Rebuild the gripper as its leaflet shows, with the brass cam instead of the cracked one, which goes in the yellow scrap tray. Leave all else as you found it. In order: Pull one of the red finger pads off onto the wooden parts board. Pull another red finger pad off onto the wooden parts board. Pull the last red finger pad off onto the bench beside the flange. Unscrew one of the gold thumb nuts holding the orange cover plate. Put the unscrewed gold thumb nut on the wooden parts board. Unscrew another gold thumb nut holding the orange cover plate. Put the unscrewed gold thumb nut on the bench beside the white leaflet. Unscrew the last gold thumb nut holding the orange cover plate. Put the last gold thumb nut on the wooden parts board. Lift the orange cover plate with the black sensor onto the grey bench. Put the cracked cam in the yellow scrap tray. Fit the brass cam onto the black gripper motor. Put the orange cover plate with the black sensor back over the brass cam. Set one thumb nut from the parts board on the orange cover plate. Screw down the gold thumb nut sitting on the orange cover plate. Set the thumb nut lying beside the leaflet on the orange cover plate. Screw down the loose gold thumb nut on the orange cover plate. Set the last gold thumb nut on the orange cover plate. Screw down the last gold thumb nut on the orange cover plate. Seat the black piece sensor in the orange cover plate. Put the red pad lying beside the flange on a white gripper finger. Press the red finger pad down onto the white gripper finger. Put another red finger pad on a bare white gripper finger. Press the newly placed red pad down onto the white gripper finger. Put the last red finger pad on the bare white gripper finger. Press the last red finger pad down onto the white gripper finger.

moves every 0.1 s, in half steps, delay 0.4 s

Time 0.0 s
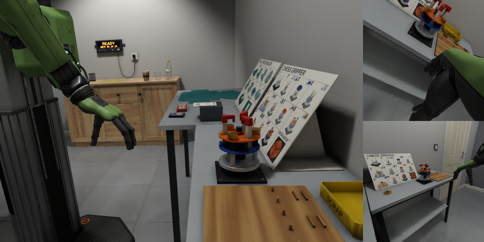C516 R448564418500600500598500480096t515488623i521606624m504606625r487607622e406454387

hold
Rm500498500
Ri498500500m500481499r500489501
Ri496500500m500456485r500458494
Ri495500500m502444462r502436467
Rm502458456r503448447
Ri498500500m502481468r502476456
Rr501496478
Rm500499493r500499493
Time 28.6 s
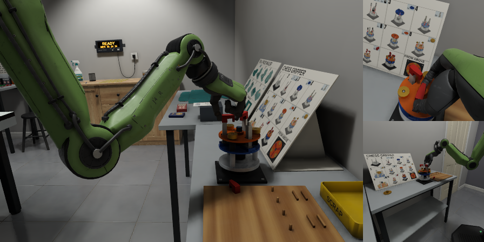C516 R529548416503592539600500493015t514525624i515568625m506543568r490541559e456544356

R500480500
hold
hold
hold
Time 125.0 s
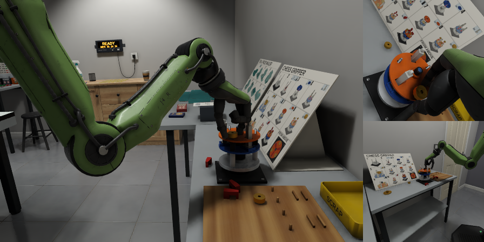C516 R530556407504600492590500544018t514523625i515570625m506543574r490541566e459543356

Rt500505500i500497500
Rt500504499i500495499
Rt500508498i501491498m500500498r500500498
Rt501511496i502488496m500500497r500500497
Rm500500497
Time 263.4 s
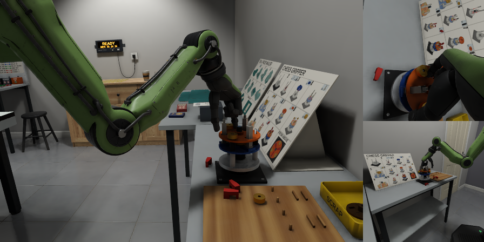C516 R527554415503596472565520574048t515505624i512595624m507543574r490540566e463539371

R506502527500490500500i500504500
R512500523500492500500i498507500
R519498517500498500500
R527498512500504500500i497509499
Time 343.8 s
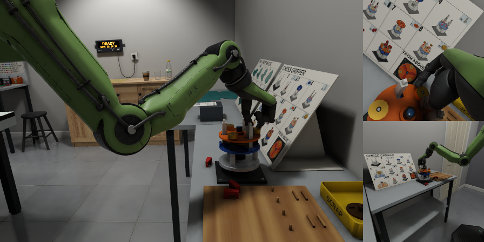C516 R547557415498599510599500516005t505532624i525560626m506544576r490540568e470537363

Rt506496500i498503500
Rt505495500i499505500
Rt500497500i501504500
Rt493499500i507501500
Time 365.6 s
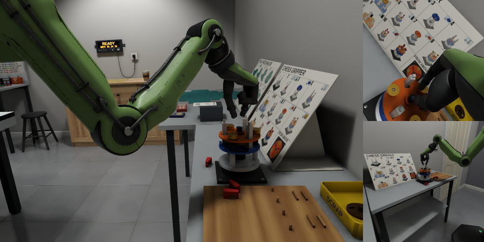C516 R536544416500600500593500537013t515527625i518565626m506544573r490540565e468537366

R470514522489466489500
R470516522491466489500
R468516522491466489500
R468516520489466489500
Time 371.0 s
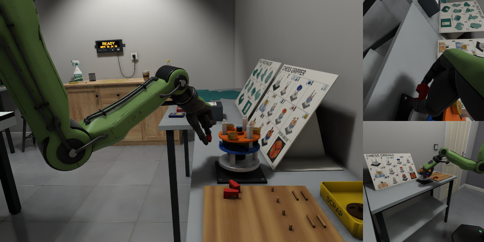C516 R516565430536593488534500594016t515524624i515567625m506544564r490542557e438546372

R582440478500526502500
R570474481500522500500
R551506484500516500500
R527524490
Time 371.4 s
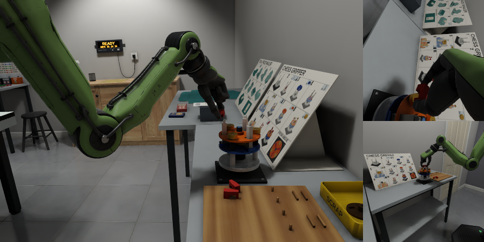C516 R527546427534593484543500590017t515524624i515567625m506545563r490543556e453542375

R510524497
R500518498
hold
R500500500
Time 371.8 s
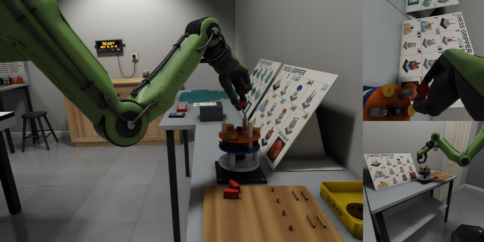C516 R540543423530593479556500583017t515524624i515567625m506545563r490543556e467536374

hold
hold
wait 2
R500502500502502500500
R500506500502504502500
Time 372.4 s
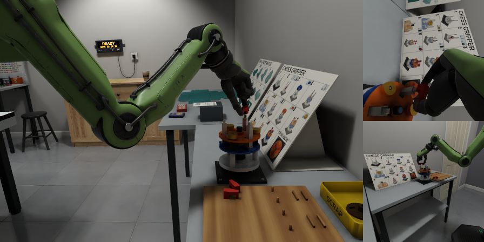C516 R540545423531593479556500583017t515524624i515568625m506545563r490543556e466537373

R500508500
R500506500
R500506500
R500506500
R500508500
R498508500
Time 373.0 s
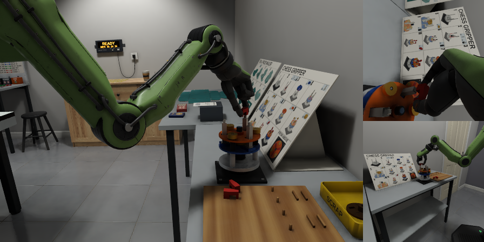C516 R540546423529593480557500582017t515524624i515568625m506545563r490543556e466537373

R498506500
R500504502
hold
hold
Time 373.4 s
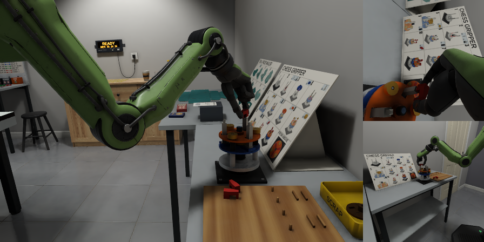C516 R540548423529593480557500582017t515524624i515568625m506545563r490543556e465538372

hold
hold
Rt501511498i501489498
Rt500504499i500496499
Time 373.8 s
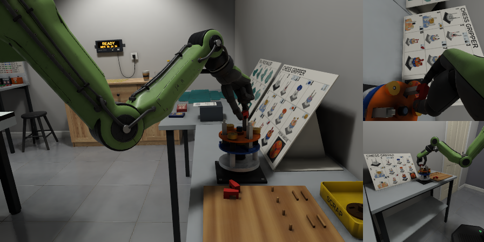C516 R540548423529593480557500582017t515524624i515567625m506545563r490543556e465538372

Rt500499500i500501500
Rt500498500i500502500
Rt500497500i500503500
Rt500496500i500504500
Rt500494500i500506500m500499505r500498504
Rt500496500m500500506r500499505
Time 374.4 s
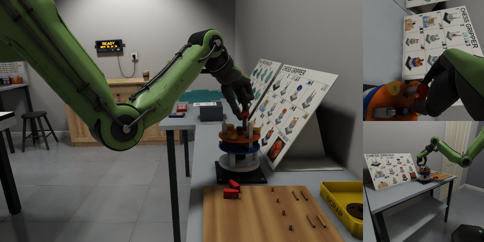C516 R540548423529593480557500582019t515522624i515569625m506545563r490543556e465538372

Rm500500506r500500507
Rm500500506r500499506
R498498500m500499505r500499505
R498488500m500499504
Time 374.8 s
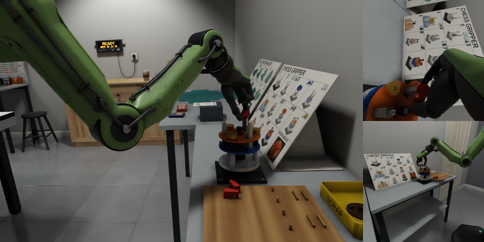C516 R540548423529593480557500582026t515518624i515574625m506544565r490541558e465538372

R500478500
R500472500
R498474498502502500500i500501500
R496480496506510504500
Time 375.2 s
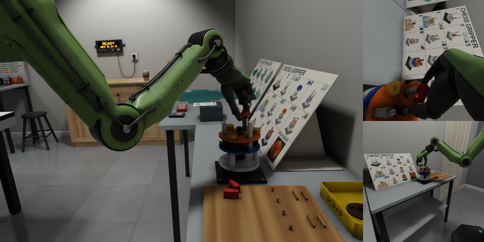C516 R540548423529593480557500582028t515516624i515576625m506544573r490540565e465538372

R494490494511520511500
R491498491513526515500
R489500491515530517500
R489502489515530517500
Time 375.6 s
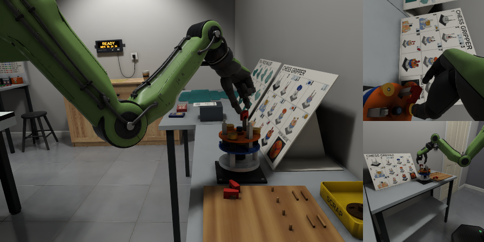C516 R540543423529594480558499581028t515516624i515577625m506543574r490540566e467537373

R491502491513528515500
R494500494507518509500
hold
hold
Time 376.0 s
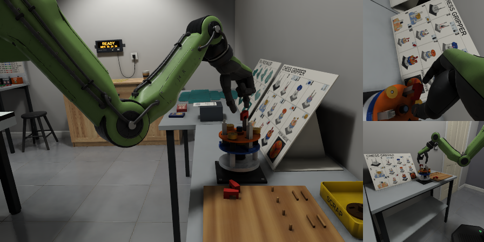C516 R537542421513598486575499566029t515516624i515577625m506543574r490540566e468536372

R500500500500500500500
R500502500
R500504500
R500508500
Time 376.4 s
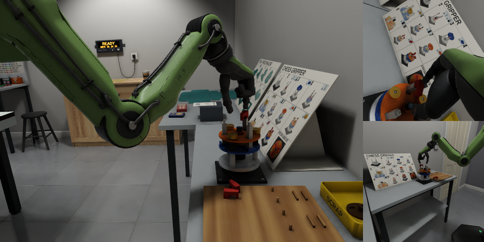C516 R536542420508599489580500560029t515516624i515577625m506543574r490540566e468536372

R500510500
R498510500
R496512498
R496516498i501499500
R498520498
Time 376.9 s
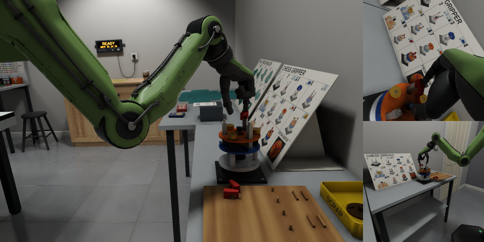C516 R536543420509599489580500560029t515516624i514577625m506543574r490540566e468536371

R498522496
R496522496
Ri502497501
R498520496i502496501
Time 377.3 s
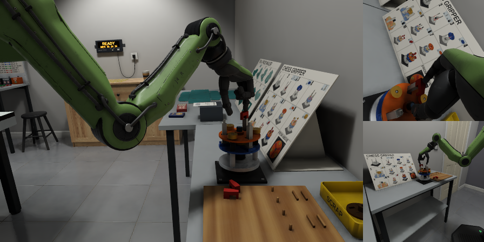C516 R536544420510599490580498560029t515516624i514578625m506543574r490540566e467537371

R498520496i502495501
Ri502494500
hold
Ri502493500
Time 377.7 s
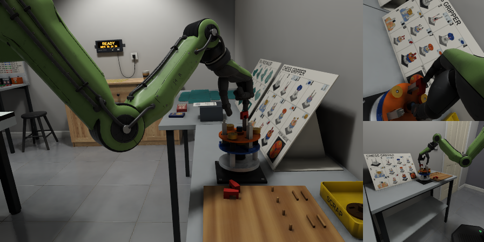C516 R535544420511599491580497560030t515516624i514580625m506543574r490540566e466538370

hold
hold
R496524496i502494500
hold
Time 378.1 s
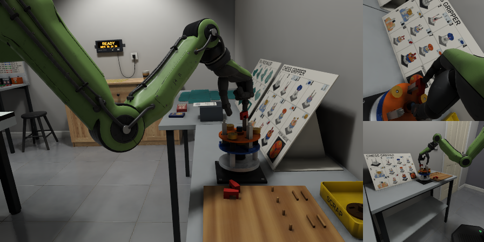C516 R535544420511599491580496560029t515516624i515578625m506543574r490540566e466538370

R498526498
R502526500i501493500
R504524500
R506524498
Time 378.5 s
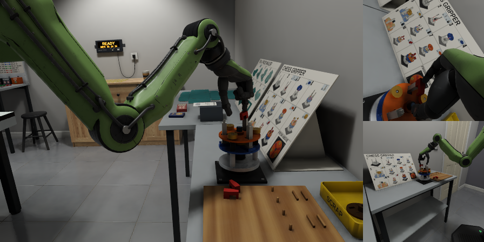C516 R535544420511599491580496560029t515516624i515578625m506543574r490540566e466538370

R502526496
R499526492
R495524490i502498500
R493526489
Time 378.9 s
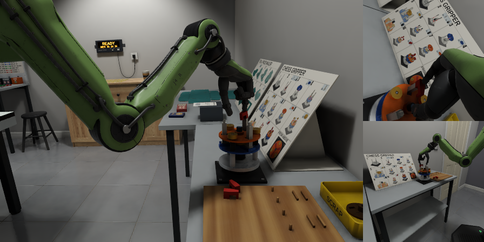C516 R536544421511599491580496560027t515516624i515575625m506543574r490540566e467537370

R496526494
R498524498
Ri501495501
Ri501495501
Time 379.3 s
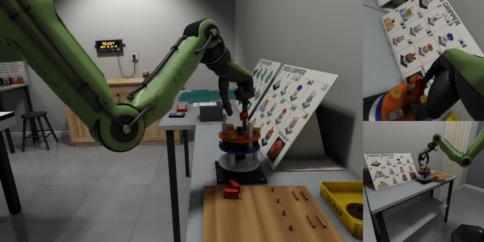C516 R536544420512599491580496560029t515516624i515577625m506543574r490540566e466538370

hold
hold
R500514496
R500504498
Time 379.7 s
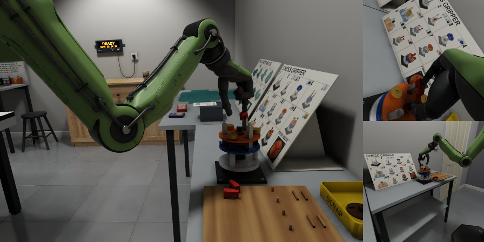C516 R536544420511599491580496560028t515516624i515577625m506543574r490540566e466538370

R504498500
R506494504
hold
R502496502i500501499
Ri499503499
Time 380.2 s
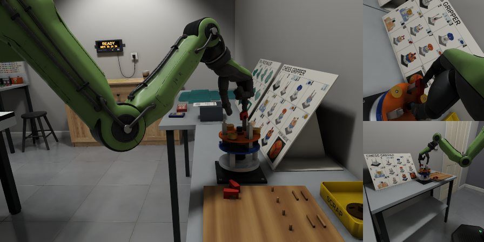C516 R536543420510599490580497560028t515516624i515577626m506543574r490540566e467537370

Ri499504499
Ri499503500
R504502502
R506504504
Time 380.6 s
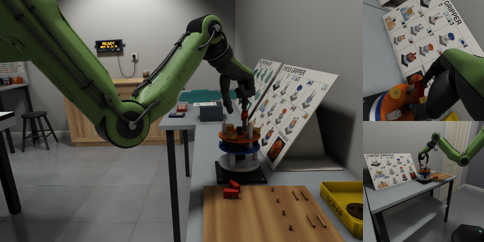C516 R536543420508599489580500560026t515516624i516573626m506543574r490540566e468536372

hold
R502502502
R500502500
R500504500
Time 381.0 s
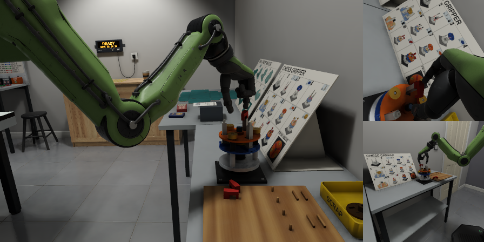C516 R537543421508599489580500560028t515516624i515577625m506543574r490540566e469536372

R498506500
R498510500
R498510498
R496512498
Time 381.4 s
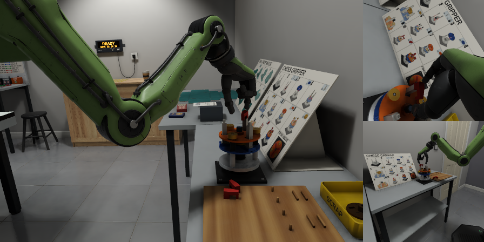C516 R537543421508599489580500560028t515516624i515577625m506543574r490540566e469536372

R496516498
R496518498
R496516496i501496500
R496514496
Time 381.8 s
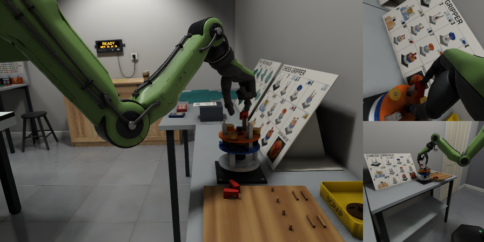C516 R537544421509599490580499560029t515516624i515578625m506543574r490540566e468536371

Ri501494500
hold
Ri501493500
hold
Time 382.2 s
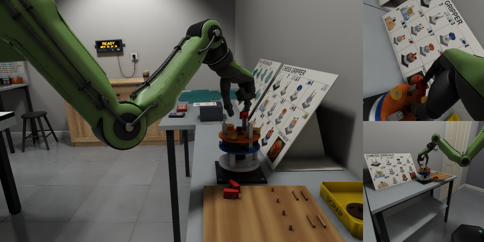C516 R537545421510599490580498560030t515516624i514580625m506543574r490540566e467537371

Ri502492500
R496516496i502492500
R494518498i502491500
R496518500496498504500
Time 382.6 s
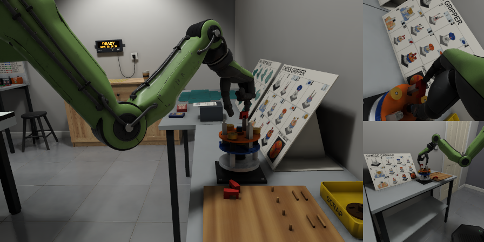C516 R537545421510599490580498560030t515516624i514580625m506543574r490540566e467537371

R500518500i502490500
R504518500496500506500
R504518498
R500518494498502506500i502492500
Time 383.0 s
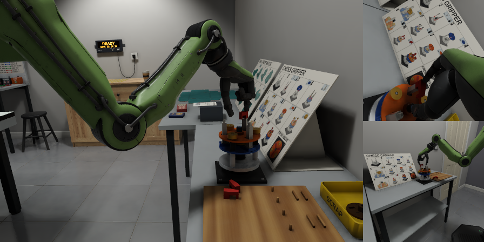C516 R537545421511599491580497560030t515516624i515579625m506543574r490540566e467537371

R497518492
R493518489
R491518491
Ri501494500
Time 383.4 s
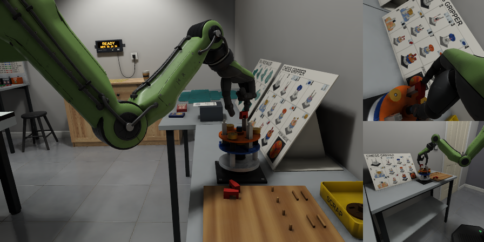C516 R538545421511599490579497561028t515516624i515576625m506543574r490540566e468537371

R496518500
R498518500
Ri501494500
hold
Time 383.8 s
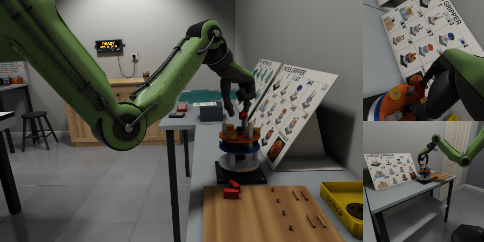C516 R537545421511599491580497560028t515516624i516576626m506543574r490540566e467537370

Ri501495500
hold
R498508498
R496498496i501496499
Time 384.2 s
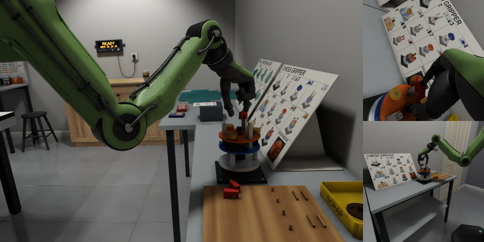C516 R537545421511599491580497560028t515516624i515576626m506543574r490540566e467537371

R496492496
R494488494498502504500
Ri500498500
R498496498i499501500
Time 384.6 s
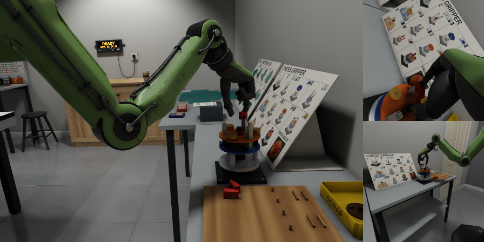C516 R537544421510599490580498560027t515516624i515575626m506543574r490540566e468537371

Ri499504500
hold
Ri500503500
R504502502
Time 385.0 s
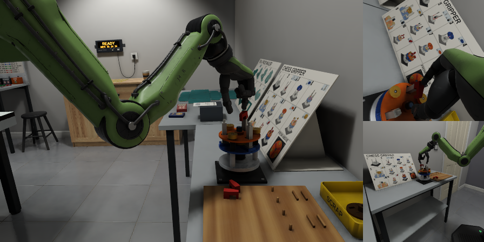C516 R536542420508599489580500559026t515516624i516572625m506543574r490540566e468536371

R508504507500498500500
hold
hold
R500502500
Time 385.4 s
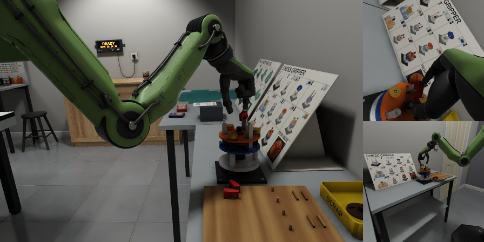C516 R536543420508599489580500559028t515516624i515576625m506543574r490540566e468536371

R498504500
R498506500
R498508500
R498510498
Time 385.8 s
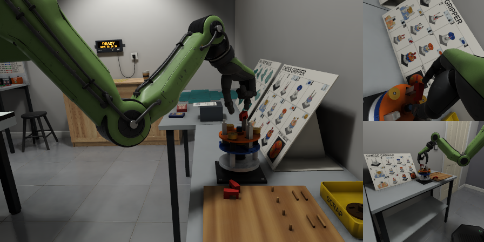C516 R537543421508599489580500560028t515516624i515576625m506543574r490540566e469536372

R498512498
R496512498
R496514496
R496514496i500498501
